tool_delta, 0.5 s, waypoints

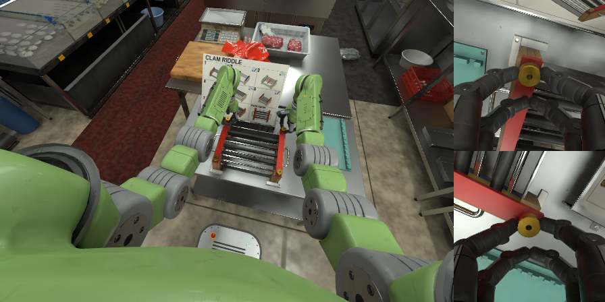R 302 664 513, 0 100 0, -25 0 97, 19, tips 18 -18 147, 18 17 147, -18 6 142, -18 -6 142. L 5 664 559, 0 100 0, 100 0 -1, 19, tips 19 17 146, 18 -18 146, -18 -5 143, -18 6 143. Base. Head 13 60. Camera 786, 0 87 50, 100 0 0

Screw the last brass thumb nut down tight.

R505487499500500587485t501515494i500481492m500492496r500508496 L505487499500500590485t500486494i500523490m500509495r500490495 B500500500 E499499
